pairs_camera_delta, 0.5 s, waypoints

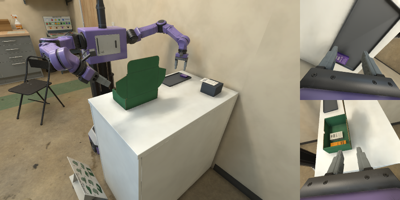R -216 -88 750, 57 33 75, 61 44 -66, 36. L 252 -265 1292, -4 87 49, -89 -25 37, 65. Base. Camera 1442, 4 -85 -52

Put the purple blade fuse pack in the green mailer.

R: position x=+0 y=+0 z=+0 rotation rx=-0.1 ry=+0.0 rz=+0.0 | L: position x=+59 y=-21 z=+50 rotation rx=+1.1 ry=+14.5 rz=+8.2
